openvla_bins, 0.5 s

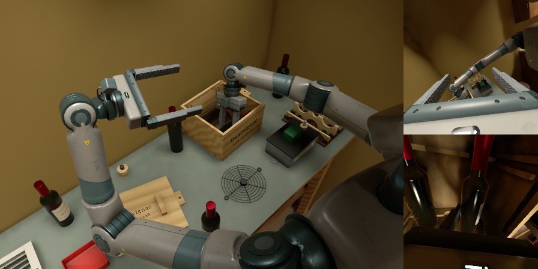R 111 -11 1257, -7 91 40, 68 34 -65, 58. L -41 -115 737, 88 -26 41, 42 82 -39, 128. Base. Camera 989, -2 -68 -73

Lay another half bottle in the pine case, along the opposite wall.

128 140 140 128 128 128 96 128 128 128 128 128 128 255 128 128 128
